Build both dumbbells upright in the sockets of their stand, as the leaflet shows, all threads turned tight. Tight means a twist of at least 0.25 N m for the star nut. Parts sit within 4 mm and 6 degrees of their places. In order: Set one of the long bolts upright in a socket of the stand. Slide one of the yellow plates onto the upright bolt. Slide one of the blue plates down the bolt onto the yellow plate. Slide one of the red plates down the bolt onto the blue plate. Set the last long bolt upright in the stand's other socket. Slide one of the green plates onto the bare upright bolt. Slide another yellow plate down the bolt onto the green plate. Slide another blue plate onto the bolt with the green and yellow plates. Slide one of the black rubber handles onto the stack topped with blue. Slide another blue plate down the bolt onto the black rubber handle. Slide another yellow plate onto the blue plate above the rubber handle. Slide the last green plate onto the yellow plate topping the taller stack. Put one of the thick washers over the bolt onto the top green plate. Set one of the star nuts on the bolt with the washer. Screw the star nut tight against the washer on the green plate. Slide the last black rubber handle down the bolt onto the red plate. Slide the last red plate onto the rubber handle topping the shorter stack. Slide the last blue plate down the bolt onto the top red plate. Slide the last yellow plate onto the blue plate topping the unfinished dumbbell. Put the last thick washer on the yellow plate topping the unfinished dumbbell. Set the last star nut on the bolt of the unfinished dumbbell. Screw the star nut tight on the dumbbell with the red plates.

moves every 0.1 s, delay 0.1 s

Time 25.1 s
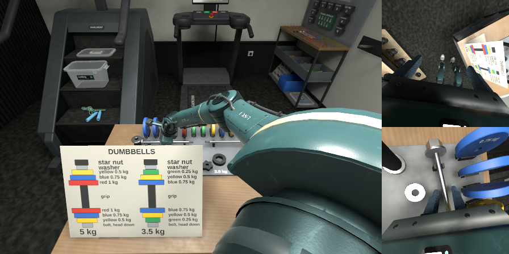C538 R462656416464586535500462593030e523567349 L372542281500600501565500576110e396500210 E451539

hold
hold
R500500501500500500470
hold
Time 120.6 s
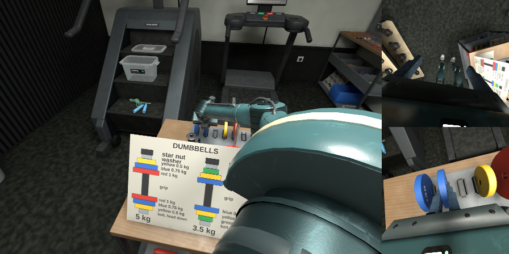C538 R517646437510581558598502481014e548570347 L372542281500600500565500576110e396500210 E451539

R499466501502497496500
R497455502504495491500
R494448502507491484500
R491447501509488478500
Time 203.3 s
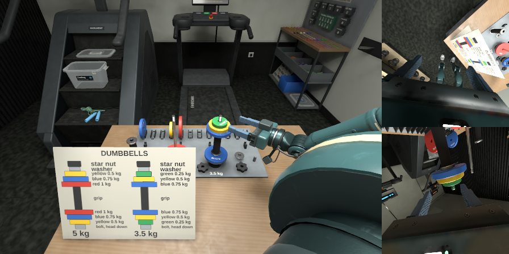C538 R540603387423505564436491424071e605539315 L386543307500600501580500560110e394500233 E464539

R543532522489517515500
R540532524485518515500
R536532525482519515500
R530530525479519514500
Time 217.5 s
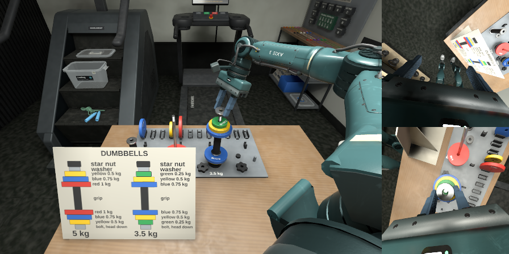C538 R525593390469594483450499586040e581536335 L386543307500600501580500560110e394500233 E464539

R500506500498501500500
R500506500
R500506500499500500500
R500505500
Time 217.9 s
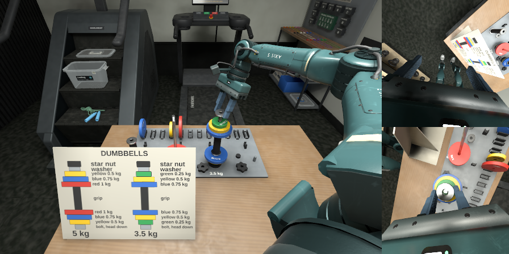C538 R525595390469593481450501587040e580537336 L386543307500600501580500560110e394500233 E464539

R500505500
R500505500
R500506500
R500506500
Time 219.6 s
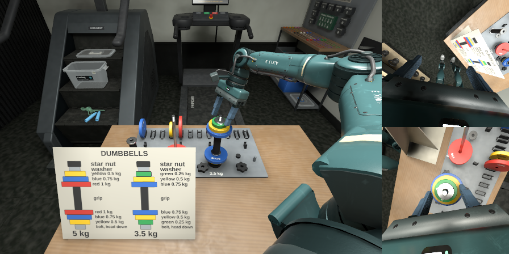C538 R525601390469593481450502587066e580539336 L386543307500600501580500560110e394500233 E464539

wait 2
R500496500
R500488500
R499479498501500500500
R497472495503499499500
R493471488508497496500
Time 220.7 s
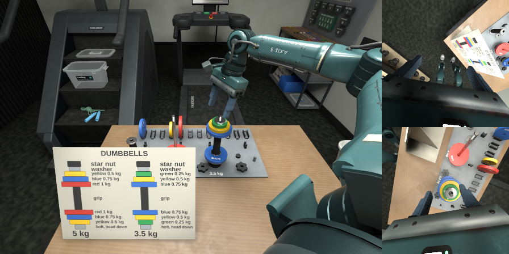C538 R520586382481598497446492583066e586534332 L386543307500600501580500560110e393500234 E464539

R478531485508500478500
R481542491505502480500
R485548496503503484500
R489551500501504489500
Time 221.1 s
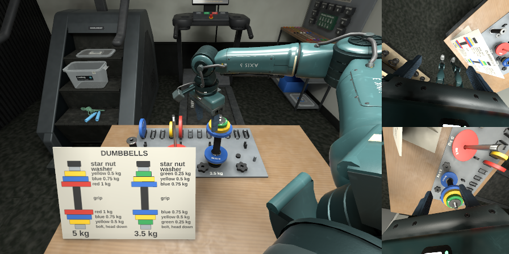C538 R511597375510599511443497582066e573532339 L386543307500600501580500560110e394500233 E464539

R492552502500503492500
R495553504501503495500
R497553505501503498500e477519505
R500552505501502501500
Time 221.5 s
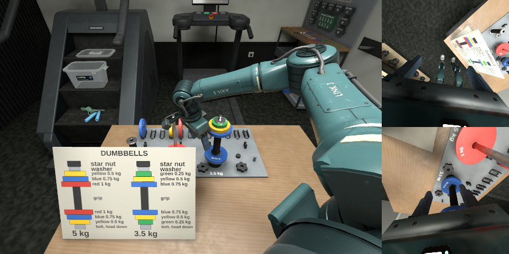C538 R507619375524597511448503585066e559538344 L386543307500600501580500560110e394500233 E464539

R501549505501502503500
R502542505501501504500
R501530504501501504500
R501518503
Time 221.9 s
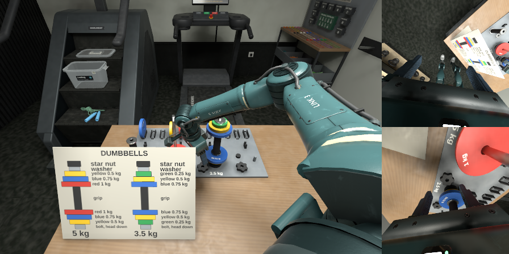C538 R507640378522597511450501587066e553547345 L386543307500600501580500560110e394500233 E464539

hold
hold
hold
hold
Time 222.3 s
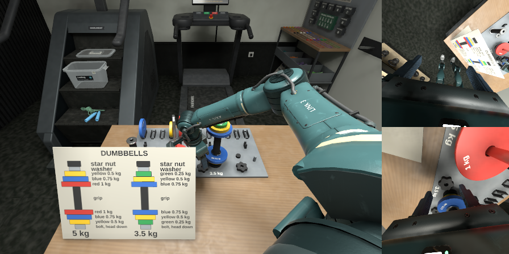C538 R507644378520597511451500587066e553550345 L386543307500600501580500560110e394500233 E464539

R502508501501500500500
R504517503
R506525504
R506527505
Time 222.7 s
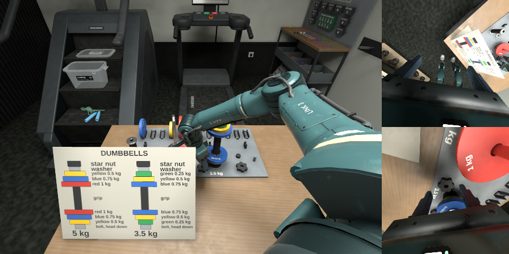C538 R508649379520597512451499587066e552552345 L386543307500600501580500560110e394500233 E464539

R506525504
R504520503
R502511501
R501504500
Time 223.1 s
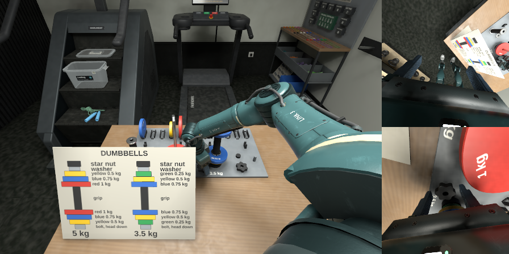C538 R510659381520597512451499587066e549558344 L386543307500600501580500560110e394500233 E464539

hold
hold
R500500500501499500460
R500500500501499500460
R500500500500500500460
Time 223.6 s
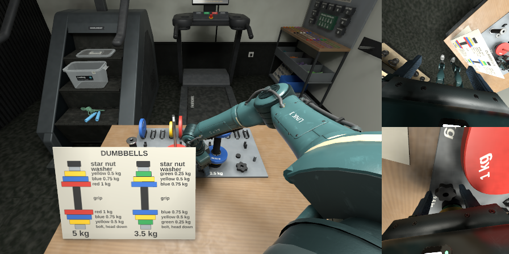C538 R510659381520597512451499587061e549558344 L386543307500600501580500560110e394500233 E464539

R500500500500500500460
R500500500500500500490
R500500500500500500490
R500500500500500500490
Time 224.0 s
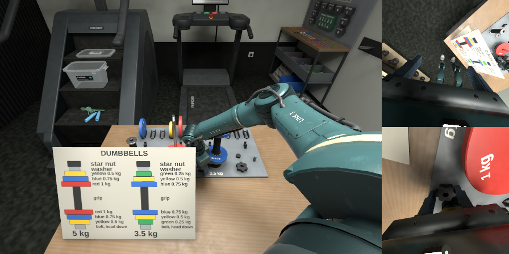C538 R510659381520597513450499587048e549558344 L386543307500600501580500560110e394500233 E464539

hold
R498496499
R495488497
R491477495499500501500
R488467493499498501500
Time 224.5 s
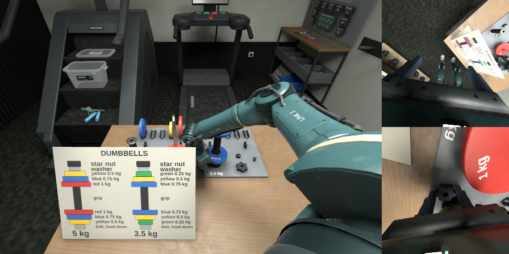C538 R509657380520597513450498587048e550557344 L386543307500600501580500560110e394500233 E464539

R487458493499495501500e508476503
R487452493498493502500e511471502
R489448495498491502500e515474500
R492447497498490502500e518475498
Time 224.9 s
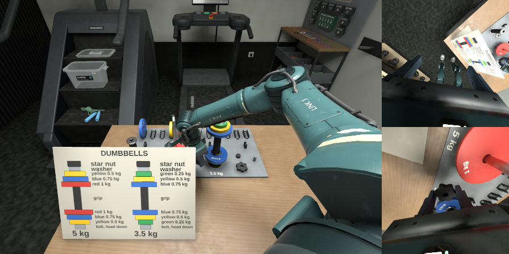C538 R504640377517598513445498583048e554547345 L386543307500600501580500560110e394500233 E464539

R495446500499489502500
R498446502499489501500
R503447504500489500500
R507447507501489500500
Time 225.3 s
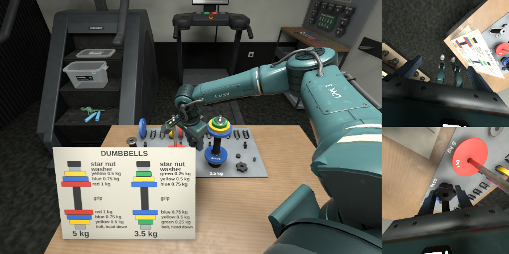C538 R502618377512598514432498574048e561538343 L386543307500600501580500560110e394500233 E464539

R511448509501488499500
R516450512502488499500
R521453515503487498500
R527457518503487498500
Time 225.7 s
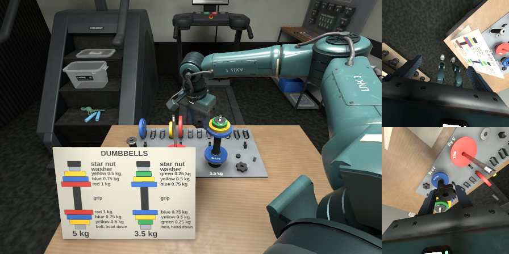C538 R507596380510598518421497561048e570531340 L386543307500600501580500560110e394500233 E464539

R531468518503486497500e521492489
R533481517502486497500
R528495513501488498500
R521506507499490499500
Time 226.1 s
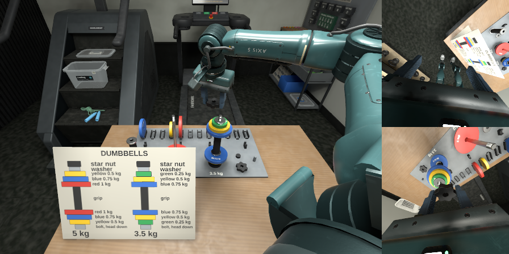C538 R519582388509597524410497543048e579528336 L386543307500600501580500560110e394500233 E464539

R512509503499493500500
R505506501
hold
hold
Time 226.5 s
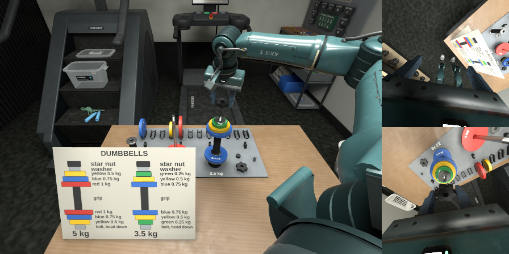C538 R525584390507597524406498534048e583531333 L386543307500600501580500560110e394500233 E464539

hold
R500508500499500500500
R500516500499501500500
R500520500499501499500
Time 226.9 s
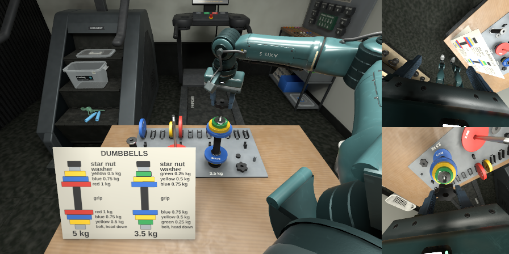C538 R525587390507597523406498534048e583531334 L386543307500600501580500560110e394500233 E464539

R499518500
R499511500
hold
R500500500500500501500
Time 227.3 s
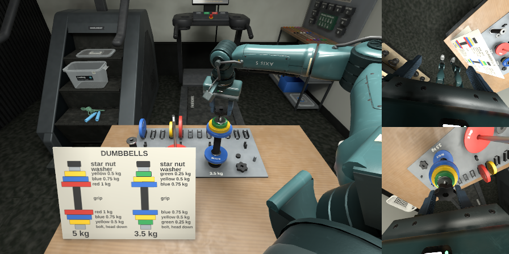C538 R525593390508597523406499535048e582532334 L386543307500600501580500560110e394500233 E464539

hold
hold
R500502500
R500504500
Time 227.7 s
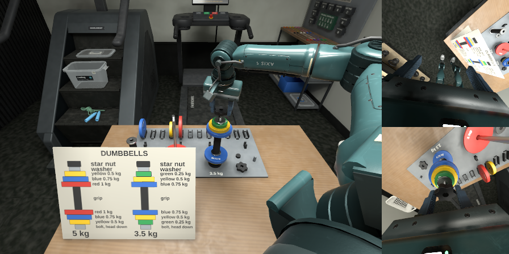C538 R525593390507597523406499535048e582533334 L386543307500600501580500560110e394500233 E464539

R500505500
R500505500
R500505500
R500505500
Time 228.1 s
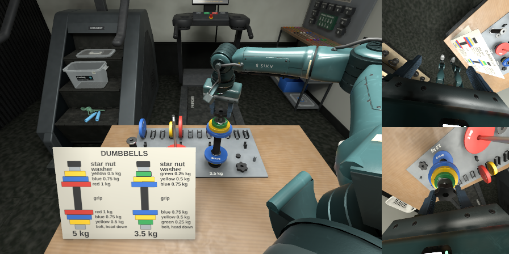C538 R525595390507597523406499535048e582533334 L386543307500600501580500560110e394500233 E464539

R500505500
R500505499
R500505499
R500505500
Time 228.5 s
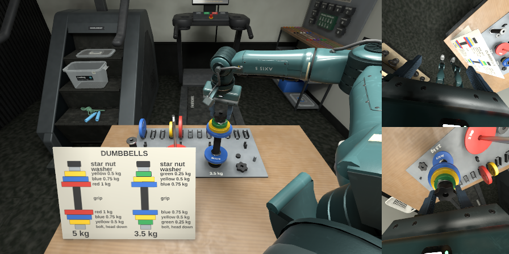C538 R525597390507597523406499535048e582534335 L386543307500600501580500560110e394500233 E464539

hold
R500500500
hold
hold
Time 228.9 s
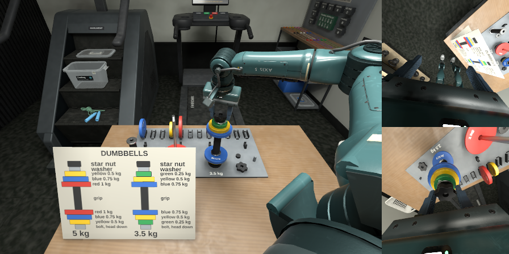C538 R525597390507597523406499535048e582534335 L386543307500600501580500560110e394500233 E464539

hold
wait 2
R500500500500500500514
hold
hold
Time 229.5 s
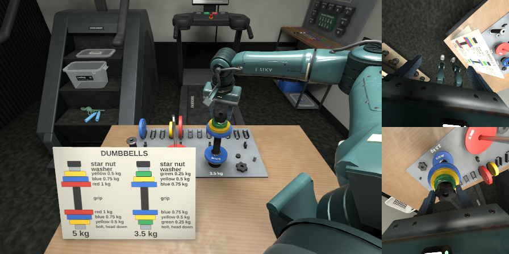C538 R525597390507597523406499535055e582534335 L386543307500600501580500560110e394500233 E464539

hold
R500500500499499500500
R500500500495496501500
R500501500490490501500
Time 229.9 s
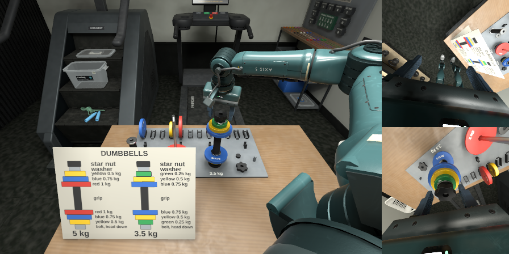C538 R525597390507597522406499534062e582534335 L386543307500600501580500560110e394500233 E464539

R500502500487478501500
R500502500486467501500
R500501500489468501500
R500500500492476502500
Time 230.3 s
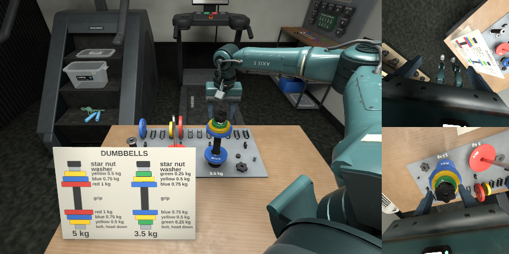C538 R525598390501600505400501500062e580534336 L386543307500600501580500560110e394500233 E464539

R500500499496487501500
hold
hold
hold
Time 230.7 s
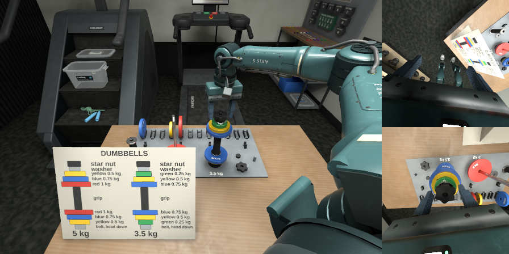C538 R525598389499600500401499483062e578535337 L386543307500600501580500560110e394500233 E464539

R500500500500500500460
R500500500500500500460
R500500500500500500460
R500500500500500500460
R500500500500500500490
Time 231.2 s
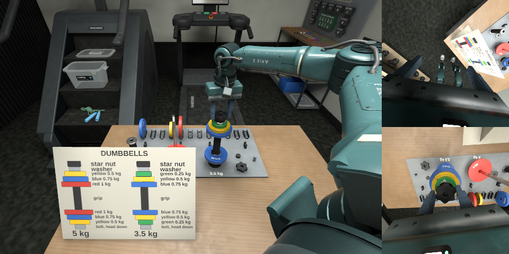C538 R525598389500600500401500483048e578534337 L386543307500600501580500560110e394500233 E464539

R500500500500500500490
R500500500500507500490
R500500500500520500500
R500500500500536500500
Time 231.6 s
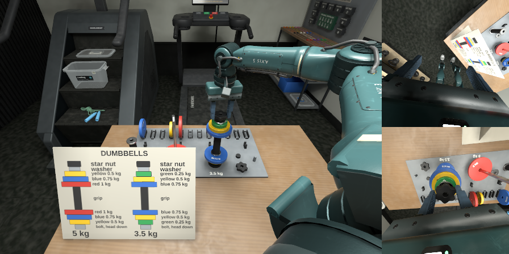C538 R525598389499600500400499490048e578535337 L386543307500600501580500560110e394500233 E464539

R500500500500551500500e499496500
R500500500500559500500
R500500500500562499500
R500500500500562499500
